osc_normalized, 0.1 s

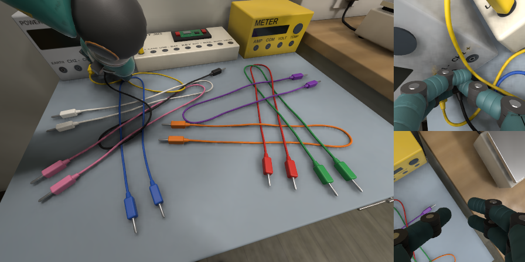R 449 -420 235, 15 -32 -94, -51 -84 20, 18, tips 0 -18 145, 12 18 147, -12 17 147. L 569 96 37, 75 32 -58, -29 -63 -72, 0, tips 0 6 143, 12 5 141, -12 -13 147. Base. Head -15 52. Camera 178 -19 236, 59 -15 -79, -25 -97 0

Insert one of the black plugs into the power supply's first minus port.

[0.000, 0.000, 0.000, 0.000, 0.000, 0.000, 0.71, 0.000, 0.000, 0.000, 0.000, 0.000, 0.000, 0.000, 0.000, 0.000, -0.024, -0.001, -0.001, 0.000, 0.000, 0.000, 1.00, 0.000, 0.000, 0.000, 0.000, 0.000, 0.000, 0.000, 0.000, 0.000, 0.003, 0.000, -0.001, 0.000, 0.000]
